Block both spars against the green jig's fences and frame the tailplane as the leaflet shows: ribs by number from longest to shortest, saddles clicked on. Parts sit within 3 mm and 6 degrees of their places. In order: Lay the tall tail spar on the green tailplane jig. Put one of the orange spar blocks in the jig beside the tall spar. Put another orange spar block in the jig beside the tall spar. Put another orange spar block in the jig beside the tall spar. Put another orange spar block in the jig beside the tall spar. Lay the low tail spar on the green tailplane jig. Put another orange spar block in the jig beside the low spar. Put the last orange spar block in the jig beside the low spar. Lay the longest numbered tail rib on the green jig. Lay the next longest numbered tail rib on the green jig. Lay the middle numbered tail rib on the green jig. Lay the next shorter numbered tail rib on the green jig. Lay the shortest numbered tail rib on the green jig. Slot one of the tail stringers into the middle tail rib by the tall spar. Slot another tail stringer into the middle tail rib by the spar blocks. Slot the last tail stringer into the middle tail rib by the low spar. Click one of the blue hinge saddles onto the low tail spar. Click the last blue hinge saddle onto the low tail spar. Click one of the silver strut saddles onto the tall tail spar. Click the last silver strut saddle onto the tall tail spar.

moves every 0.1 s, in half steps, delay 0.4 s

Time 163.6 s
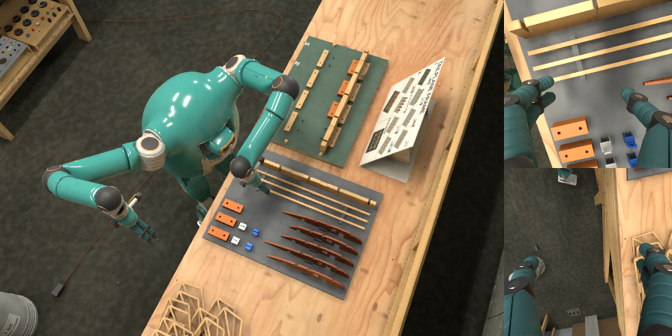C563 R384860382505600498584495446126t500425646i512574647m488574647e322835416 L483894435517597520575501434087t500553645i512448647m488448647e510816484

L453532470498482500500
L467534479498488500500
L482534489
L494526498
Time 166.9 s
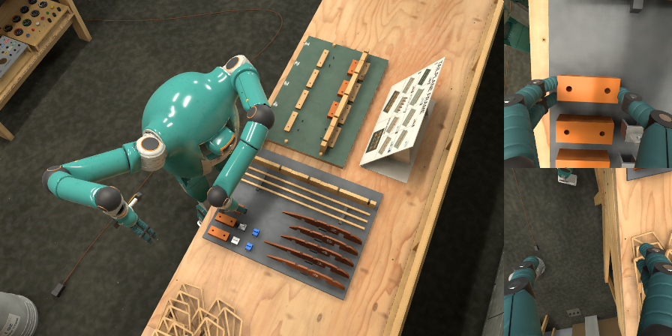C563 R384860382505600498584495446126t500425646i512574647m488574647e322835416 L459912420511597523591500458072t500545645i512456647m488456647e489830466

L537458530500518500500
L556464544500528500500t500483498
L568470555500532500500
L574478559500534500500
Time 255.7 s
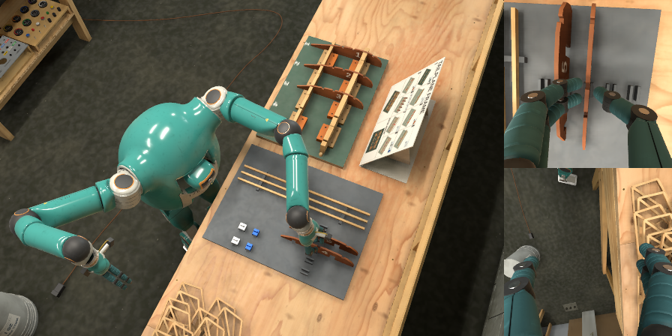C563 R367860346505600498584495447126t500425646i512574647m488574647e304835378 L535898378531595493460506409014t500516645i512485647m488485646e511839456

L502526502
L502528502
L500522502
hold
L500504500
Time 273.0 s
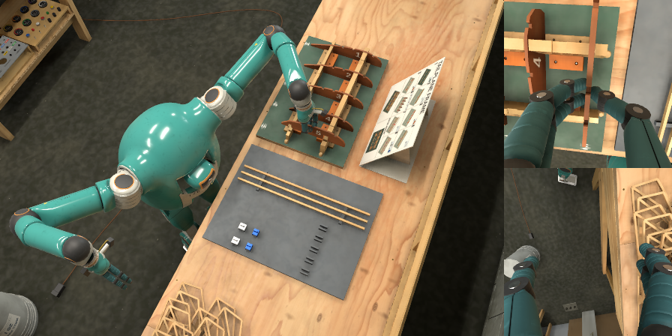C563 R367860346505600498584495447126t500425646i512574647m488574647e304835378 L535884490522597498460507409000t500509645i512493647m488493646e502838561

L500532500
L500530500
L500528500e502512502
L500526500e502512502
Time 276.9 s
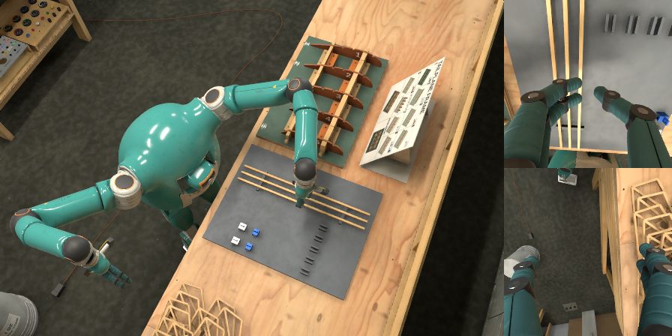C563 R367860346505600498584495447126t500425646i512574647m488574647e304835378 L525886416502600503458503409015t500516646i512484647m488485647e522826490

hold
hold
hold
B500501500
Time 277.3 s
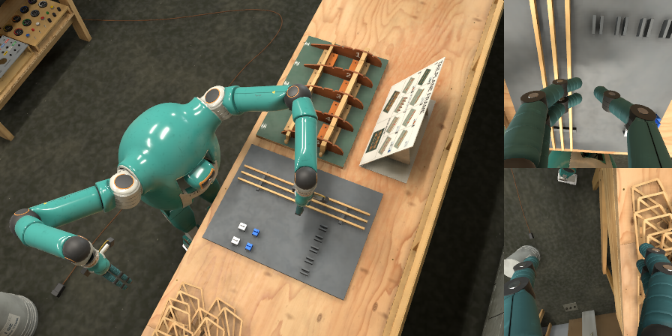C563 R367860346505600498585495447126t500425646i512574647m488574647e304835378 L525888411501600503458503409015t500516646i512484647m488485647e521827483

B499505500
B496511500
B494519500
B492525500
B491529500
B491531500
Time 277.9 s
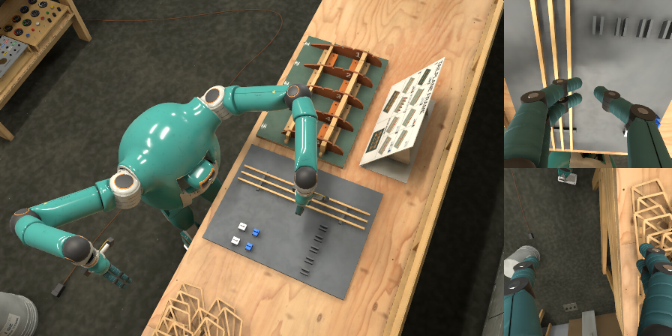C563 R367860346505600499584495447126t500425646i512574647m488574647e304835379 L525888411501600503458503409015t500516646i512484647m488485647e521827484

B491531500
B492528500
B493523500
B495516500
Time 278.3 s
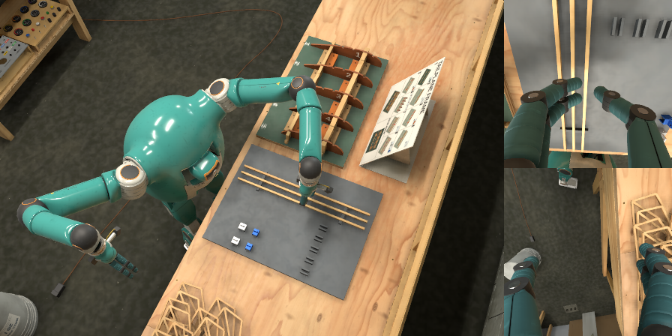C563 R371860356505600499584495447126t500425646i512574647m488574647e309835388 L530888421501600503458503409015t500516646i512484647m488485647e525827494

B497508500
hold
hold
hold
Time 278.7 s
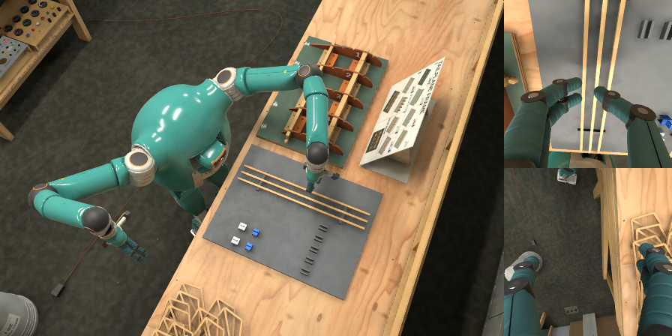C563 R377860368505600498584495447126t500425646i512574647m488574647e314835400 L536888433501600502458502409015t500516646i512484647m488485647e531827505

hold
hold
hold
hold
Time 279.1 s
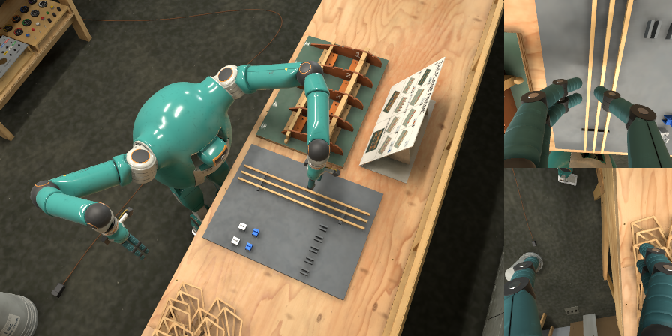C563 R378860369505600498584495447126t500425646i512574647m488574647e315835402 L536888435501600503458503409015t500516646i512484647m488485647e532827507

L496512494
L493524488
L496534492
L500538500
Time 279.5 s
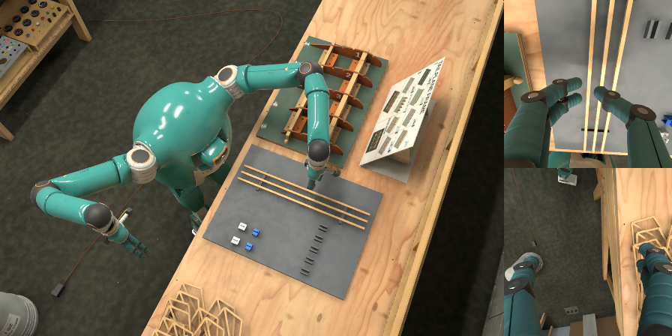C563 R378860370505600498584495447126t500425646i512574647m488574647e315835402 L536888435501600503458503409015t500516646i512484647m488485647e532827507

L502542504
L502542506
L502542504
L502542504
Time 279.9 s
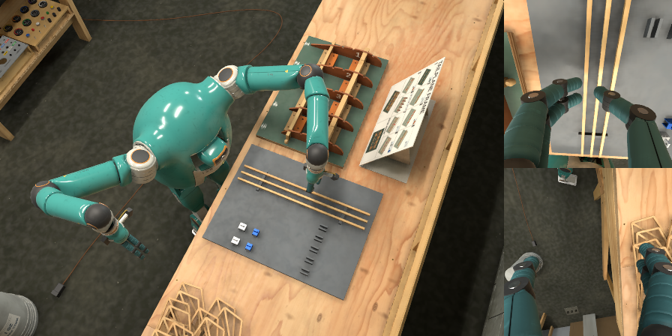C563 R378860370505600498584495447126t500425646i512574647m488574647e315835402 L535893433501600503458503409015t500516646i512484647m488485647e532829506

L502542504
L502540504
L502532504
L502524504
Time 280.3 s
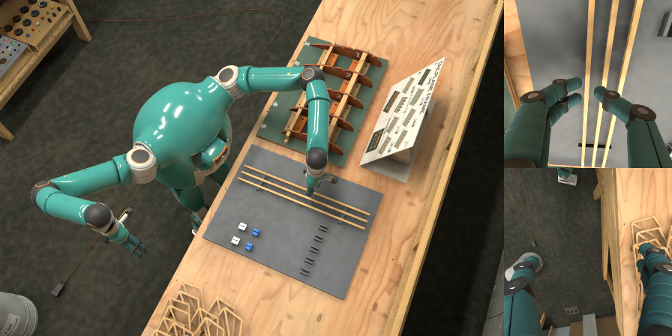C563 R378860370505600498584495447126t500425646i512574647m488574647e315835402 L536902434501600503458503409015t500516646i512484647m488485647e534833506

L500512500
L500504500
hold
hold
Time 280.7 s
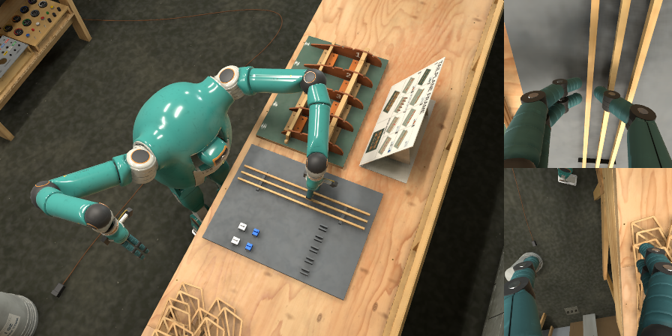C563 R378860370505600498584495447126t500425646i512574647m488574647e315835402 L536910435501600503458503409015t500516646i512484647m488485647e535837506

Lt500494500i500506500m500505500
Lm500506500
Lt500494500i500506500m500506500
Lt500494499i500507499m500506499
Lt500495498i500504498m500504498
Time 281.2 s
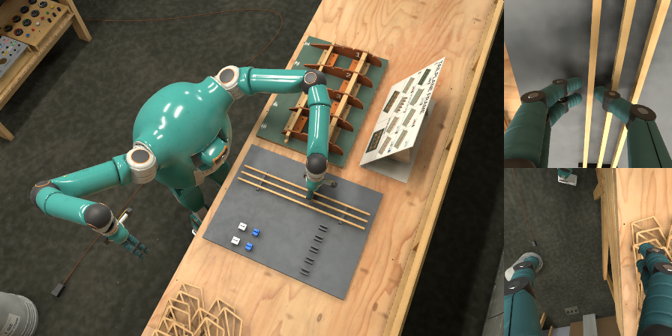C563 R378860370505600498584495447126t500425646i512574647m488574647e315835402 L536912435501600503458503409015t500516646i512484647m488485647e536837506

Lt500488494i500509496m500509496
Lt500481490i500514493m500513494
Lt500480489i500515492m500515493
Lt500481490i500516493
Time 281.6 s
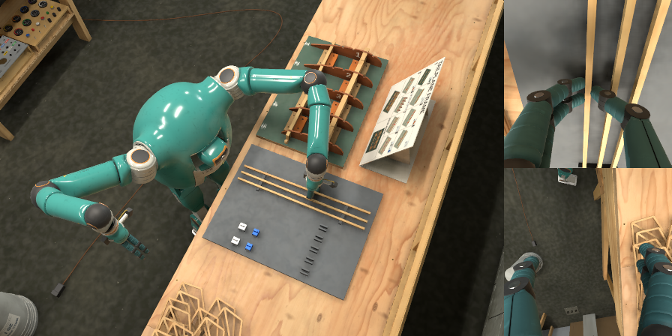C563 R378860370505600498584495447126t500425646i512574647m488574647e315835402 L536912435501600503458503409005t500511647i512489648m488490647e536837506

Lm500516493
hold
hold
hold
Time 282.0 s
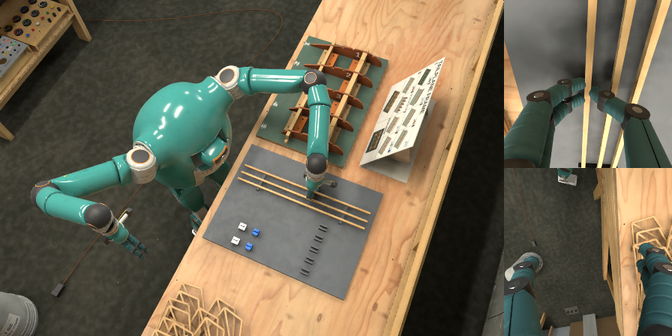C563 R378860370505600498584495447126t500425646i512574647m488574647e315835402 L536912435501600503458503409002t500510645i512490647m488490647e536837506

L500492500
L500482500
L502466504498502500500
L505454512498506500500e495472516
L515446533500516500500
L524444551500526500500
L533454563498532502500
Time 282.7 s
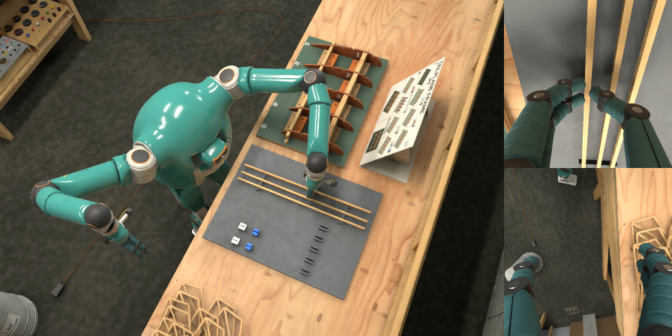C563 R378860370505600498584495447126t500425646i512574647m488574647e315835402 L536909435501600502458503409002t500509645i512490647m488490647e536837507

L537466570498534502500
L537476574500536502500
L535480574500536502500
L535488574500536504500
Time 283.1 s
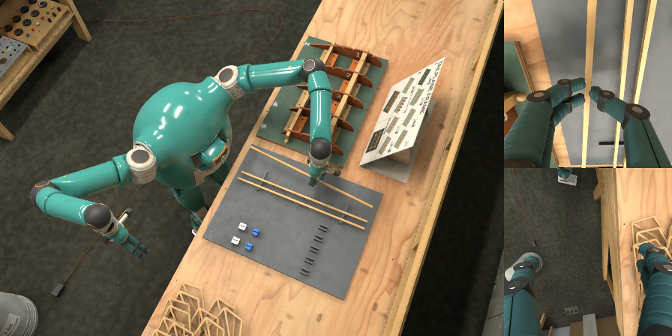C563 R378860369505600499584495447126t500425646i512574647m488574647e315835402 L540898443501600501445502416002t500509645i512490647m488490647e535831515

L537492574500538504500
L537494574500538502500
L537494572500536502500e490500556
L535498572502536502500
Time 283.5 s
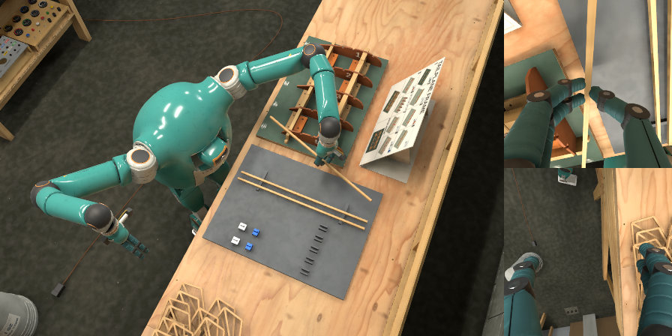C563 R378860370505600499584495447126t500425646i512574647m488574647e315835402 L547893458500600500427500432002t500509645i512490647m488490647e536831531

L535498572502536502500
L537498574500536502500
L537500574500536504500
L537500572502538504500
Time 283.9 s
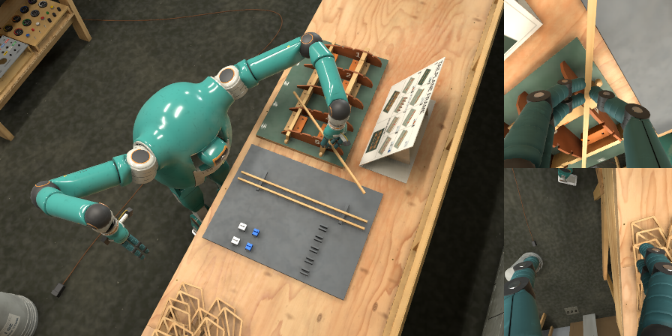C563 R378860370505600499584495447126t500425646i512574647m488574647e315835402 L554891474497600500411498454002t500509645i512490647m488490647e535833545

L537500572502538502500
L535500572502536502500
L535500572502536502500
L535500572500536502500
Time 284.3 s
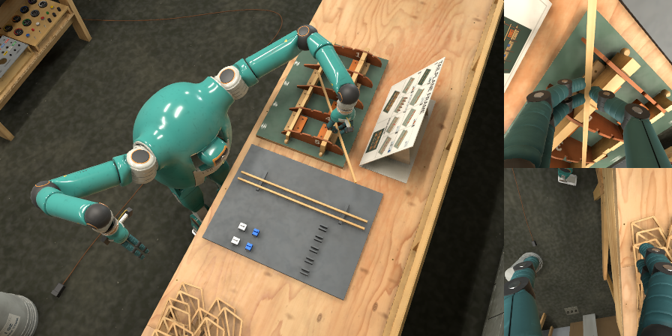C563 R378860370505600498584495447126t500425646i512574647m488574647e315835402 L563891492495600501401495484002t500509645i512490647m488490647e532835556

L535500570500536502500
L531502565502532502500
L528502557504530502500
L524504545502524502500
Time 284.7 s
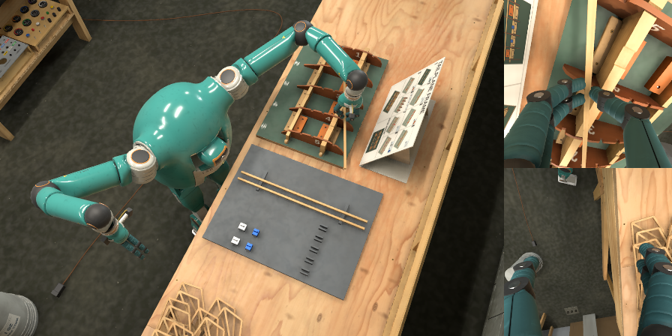C563 R378860370505600498584495447126t500425646i512574647m488574647e315835402 L571891508494600503401493511002t500509645i512490647m488490647e529836564

L518508537502518500500
L511512524502512500500
L505514512500508500500
L504510504
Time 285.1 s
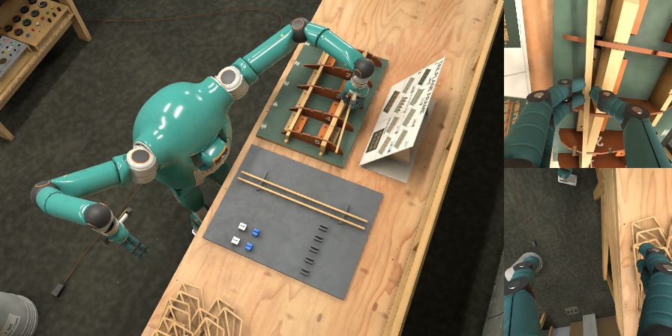C563 R378860370505600498584495447126t500425646i512574647m488574647e315835402 L576891520493600506406491532002t500509645i512490647m488490647e527837568

hold
hold
hold
L500504500
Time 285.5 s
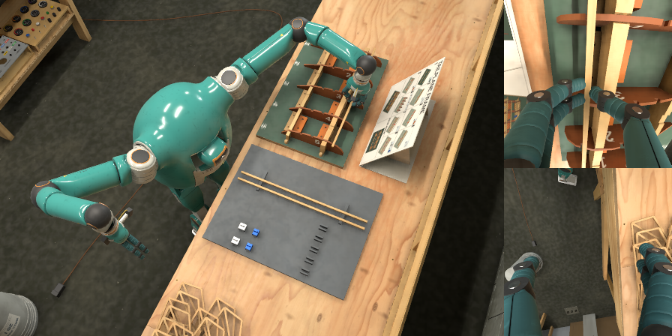C563 R378860370505600498584495447126t500425646i512574647m488574647e315835402 L579894526493600507410490542002t500509645i512490647m488490647e526838569

L500508500498500500500
L500510502
L500510502
L500510500
L500508500
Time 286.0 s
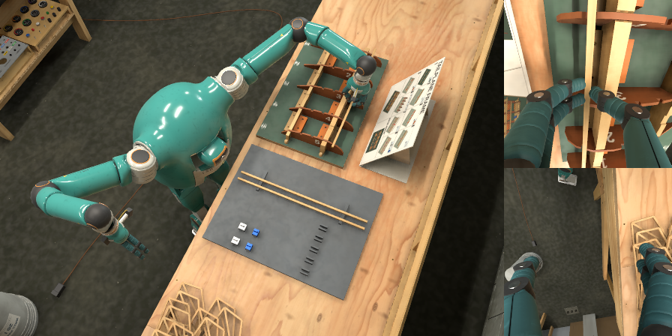C563 R378860370505600498584495447126t500425646i512574647m488574647e315835402 L579895526493600506410491542002t500509645i512490647m488490647e526838570

L500508500
L500510500
L500512500
L500512500
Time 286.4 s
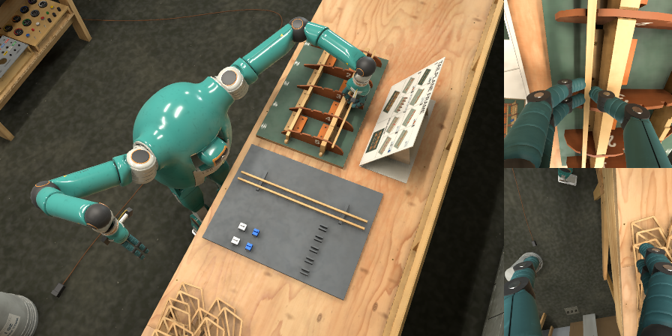C563 R378860370505600498584495447126t500425646i512574647m488574647e315835402 L579897526493600506410491542002t500509645i512490647m488490647e526839570

hold
hold
L500504500
hold
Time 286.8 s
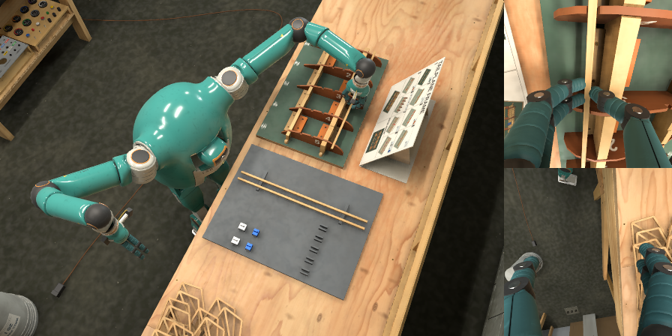C563 R378860370505600498584495447126t500425646i512574647m488574647e315835402 L579899526493600506410491542002t500509645i512490647m488490647e526839570

Lt500486494i500512495m500513495
L500502500t500495498i500504498m500504498
Lt500501500i500499500m500499500
L502500498t500502500i500498500m500498500
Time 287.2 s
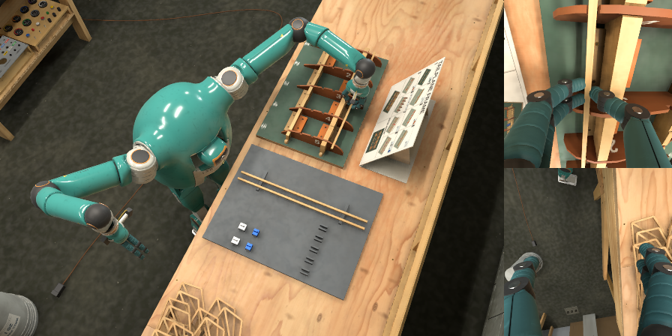C563 R378860370505600498584495447126t500425646i512574647m488574647e315835402 L579899526493600506410491542002t500509645i512490647m488490647e526839570

Lt500503499i500497500m500497500
L502498498t500503499i500496500m500496500
L502496500t500504500i500496500m500496500
L500486500t500504500
